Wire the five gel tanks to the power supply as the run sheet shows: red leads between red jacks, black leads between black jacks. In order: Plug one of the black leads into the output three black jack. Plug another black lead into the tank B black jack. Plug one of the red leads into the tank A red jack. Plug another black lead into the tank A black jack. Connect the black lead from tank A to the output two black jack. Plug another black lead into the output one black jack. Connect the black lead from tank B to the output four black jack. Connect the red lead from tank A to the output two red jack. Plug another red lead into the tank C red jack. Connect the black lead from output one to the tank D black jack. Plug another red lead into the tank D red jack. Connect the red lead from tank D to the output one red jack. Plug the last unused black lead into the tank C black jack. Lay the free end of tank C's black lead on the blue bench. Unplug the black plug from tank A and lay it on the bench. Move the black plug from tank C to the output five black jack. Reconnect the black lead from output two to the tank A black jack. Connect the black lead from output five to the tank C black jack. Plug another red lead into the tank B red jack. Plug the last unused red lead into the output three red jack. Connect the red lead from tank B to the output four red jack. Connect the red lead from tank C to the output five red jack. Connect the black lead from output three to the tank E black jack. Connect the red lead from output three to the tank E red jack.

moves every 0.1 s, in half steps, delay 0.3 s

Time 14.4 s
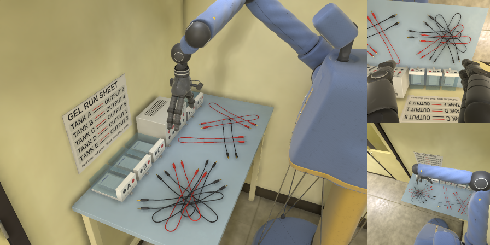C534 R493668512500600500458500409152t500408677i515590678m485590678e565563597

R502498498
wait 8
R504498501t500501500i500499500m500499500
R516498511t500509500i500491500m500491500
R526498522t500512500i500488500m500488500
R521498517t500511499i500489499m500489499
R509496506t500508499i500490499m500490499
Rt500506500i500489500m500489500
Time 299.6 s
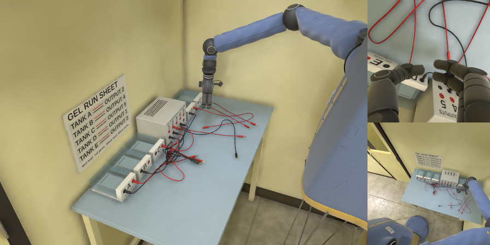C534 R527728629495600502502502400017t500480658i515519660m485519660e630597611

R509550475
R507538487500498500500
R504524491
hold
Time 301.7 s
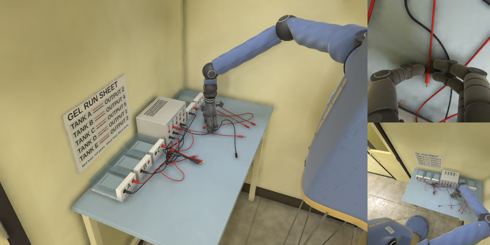C534 R530756614500600500527500404017t500480658i515519660m485519660e621609609

Rt500503500i500495500
Rt500503500i500495500m500495500
Rt500498500i500495500m500501500
Rt500500499i500499499m500499499
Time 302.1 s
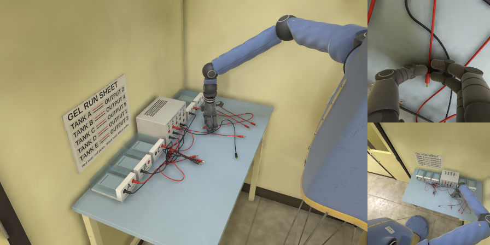C534 R530756615500600500527500404005t500486659i515513660m485514660e621609609

Rt500503498i500498498m500497498
Rt500506497i500497498m500495498
R500494498m500495498
R500482498t500504498i500498499
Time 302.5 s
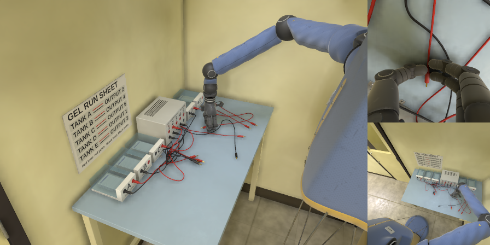C534 R530756615500600500527500404003t500486658i515509660m485513660e621609609

R501468496t500502499i500499500m500497499
R501458496m500497499
R500456498
R503472496t500502500m500498500
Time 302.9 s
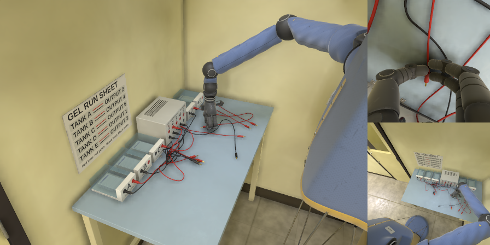C534 R530753615500600500527500404000t500488658i515508659m485512659e622608609

Ri500499499
Rt500502499
Rm500497499
R498492498
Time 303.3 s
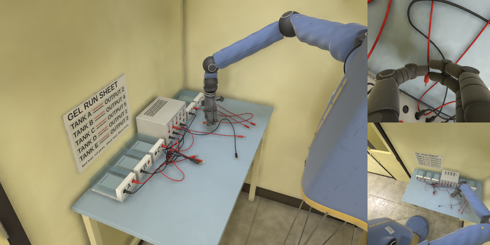C534 R530747614500600500527500404000t500488658i515508660m485512660e624605610

R495472493
R491448486e496478501
R484424476500506500500e498468502
R474412466502516500500t500503499e494470501
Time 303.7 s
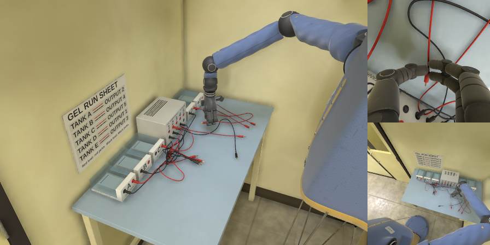C534 R529746614500600500527500404000t500488658i515508659m485511660e624605610

R460420445504526501500t500503498i500498499m500497498e474474497
R442436423506532501500t500504498m500496498
R431468410506536501500t500503498
R424496405506540501500m500497499
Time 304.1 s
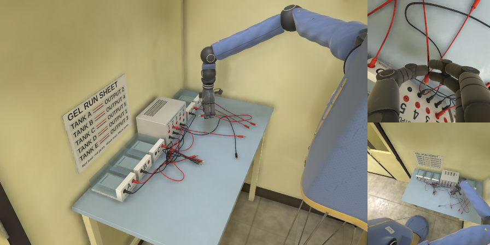C534 R525730609499600501519502402000t500488658i515508659m485511660e625598611

R419506406508540500500e394520468
R418506412508536500500e393514464
R423512419506530501500e402518461
R431520427504524501500
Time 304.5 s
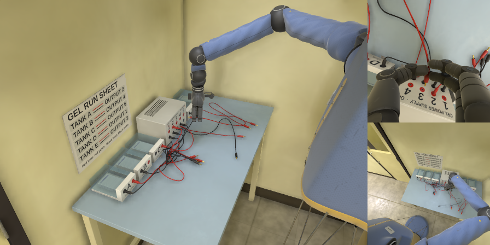C534 R509725589498600507490506401000t500488658i515508659m485511660e611598607

R447530448
R466544468502504500500
R475538491
R480524500
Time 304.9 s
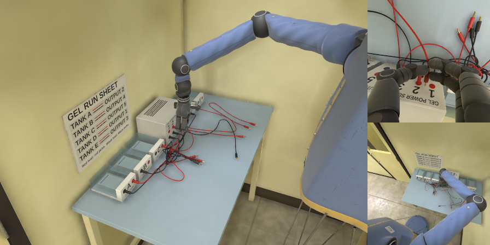C534 R492729573500599511469510405000t500488658i515508659m485511660e588601599

R490510500
R498500498
Rt500502499i500499500
hold
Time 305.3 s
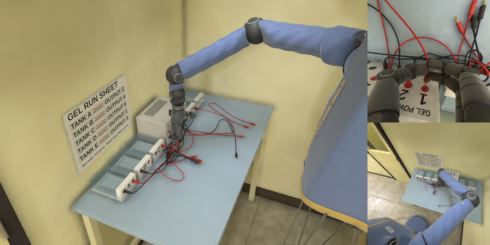C534 R487737571501599511468511406000t500488658i515508659m485511660e580607594

hold
hold
R498496498
R496492499500498500500
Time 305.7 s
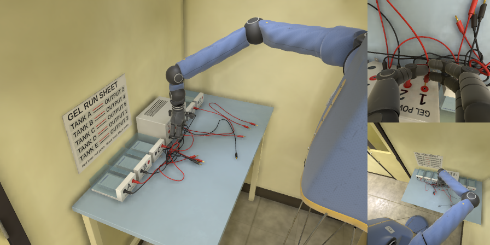C534 R486737571500599511468511406000t500488658i515508660m485511660e580607594

R494490501500496500500
R491492502
R491496502
R491498502
R491498502
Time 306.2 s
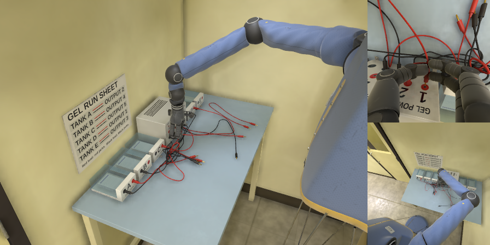C534 R486736572500599511470511405000t500488658i515508660m485511660e580607594

R491496502
R489496502t500503499i500498499
R487496503t500504498m500496498
R487496503i500497498
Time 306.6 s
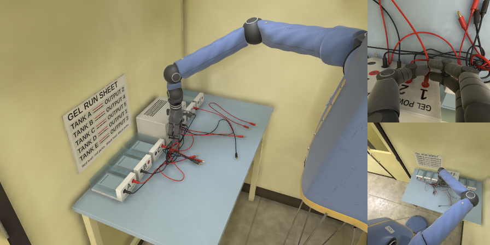C534 R484736573500599511470511405000t500488658i515508660m485511660e578607593

R487494503t500505497m500495498
R483494505i500497498
R480496506t500505497i500497498
R485496503
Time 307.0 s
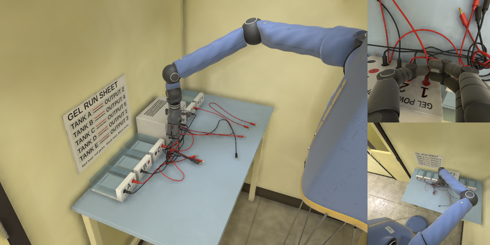C534 R482736574500599511470511405000t500488659i515508660m485511660e577607592

R489494502
R494494499
R498494498
R498496498
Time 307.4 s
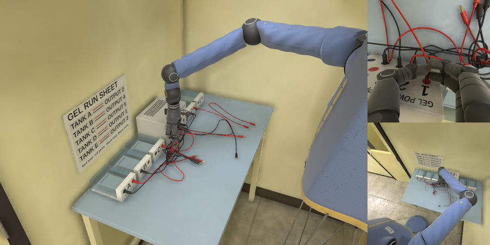C534 R481736574500599511470511405000t500489658i515507659m485512660e576608592

R499496496502500500500
hold
R498494498
R501496496
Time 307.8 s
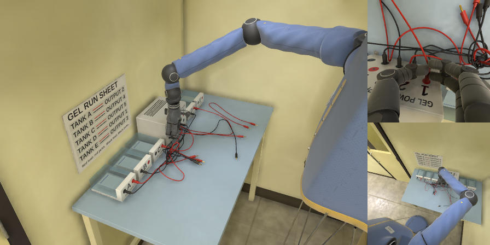C534 R481736574500599511470511405000t500489658i515507659m485512660e577608592

hold
hold
hold
hold
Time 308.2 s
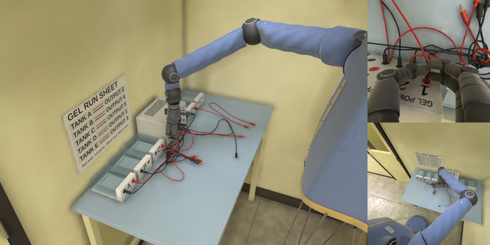C534 R481736574500599512470511405000t500489658i515507659m485511660e577608592

Ri500498499
Rt500499499i500503500m500500499
Rt500493501i500509501m500505500
Rt500491501i500511501m500507500
Rt500492500m500507500
Rt500496500m500504500
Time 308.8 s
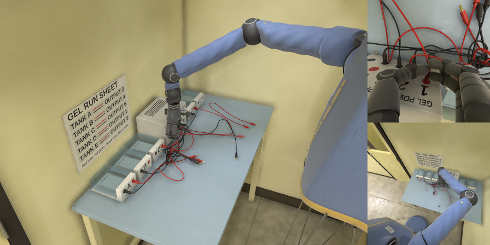C534 R481736574500599512470511405000t500488658i515509659m485512660e577607592

hold
hold
R503486496
R503466495
R508454481498512498500e490470498
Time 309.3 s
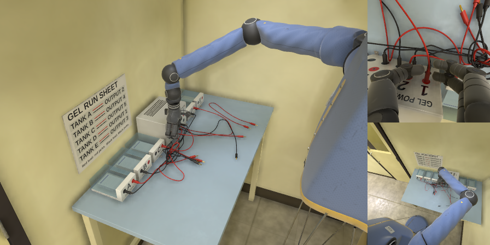C534 R481736574500599512470511405017t500479659i515519660m485519660e577607592

R519458457496534491500e463446482
R524470442493554484500e441440469
R523490439490566480500
R523506446488570479500
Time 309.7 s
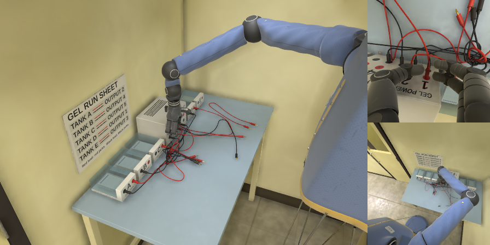C534 R482731572501599511466511406017t500479659i515519660m485519660e577603593

R524510452485572483500e466472479
R523514456482572486500e484472491
R521508455480572488500e520532514
R528514455478572489500e551562531
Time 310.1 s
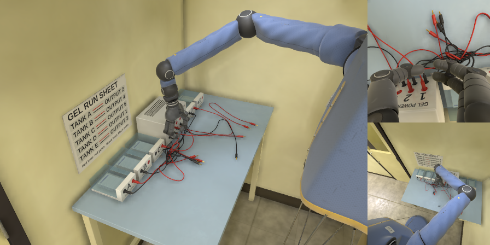C534 R487728560516599500429512431017t500479659i515519660m485519660e569599588

R523512456479572494500
R525514456478572498500
R526514452475572501500
R529516447477572503500e623574546
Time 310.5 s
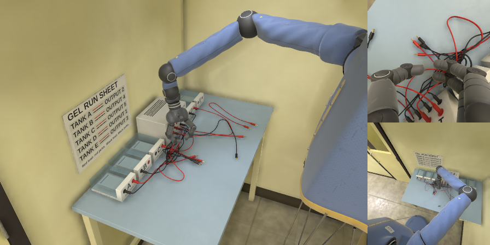C534 R492731550519595477404513476017t500479659i515519660m485519660e573600590

R532518441478572506500e635574540
R531518437480564508500e631578529
R531520437484544507500e600574512
R525524450491524506500e561554502
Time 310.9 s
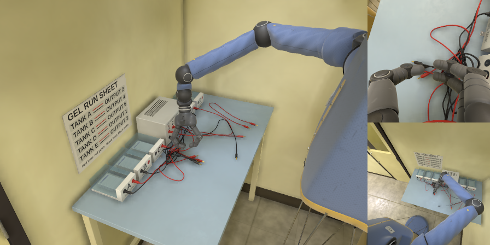C534 R497735539501590457405514527017t500479659i515519660m485519660e596615600

R512530472e527534497
R504526491e509518498
R500512498
hold
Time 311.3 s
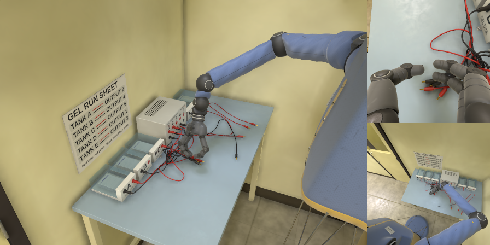C534 R503739526481585451419515557017t500479659i515519660m485519660e615628604

hold
R503498496
hold
hold
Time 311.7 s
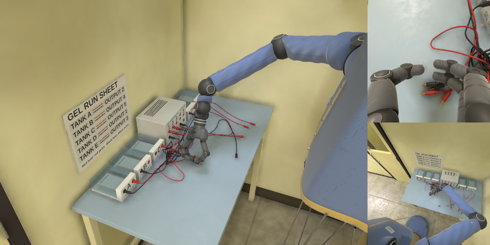C534 R503743525480584450419515557017t500479659i515519660m485519660e617630604

hold
hold
R512502502e508494500
R523506509
R528508512500502500500
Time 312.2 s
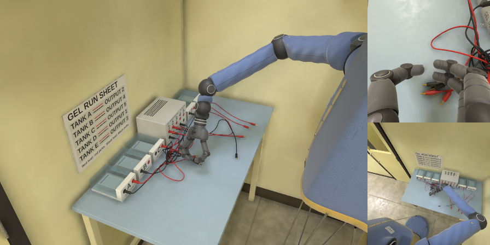C534 R504743525480584450419515557017t500479659i515519660m485519660e617630604

R528510512
R526508512
R524510511
R517518506
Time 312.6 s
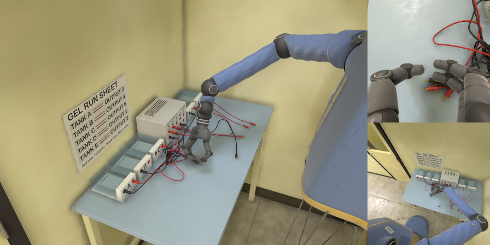C534 R508745527480584450420515558017t500479659i515519660m485519660e620630604

R506524499
R498520489
R492514478
R490508469e477508493
